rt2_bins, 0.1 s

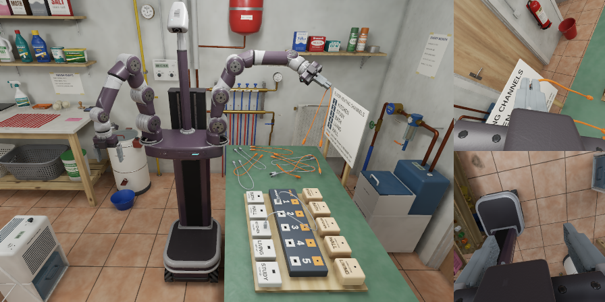R 284 -324 195, 0 0 -100, 0 -100 0, 94. L 167 700 533, 56 70 -44, 30 -66 -69, 2. Base. Camera 1330 242 823, -88 0 -48, -1 100 1

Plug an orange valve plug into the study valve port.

0 128 128 128 128 128 128 0 128 128 128 128 128 128 255 128 128 128
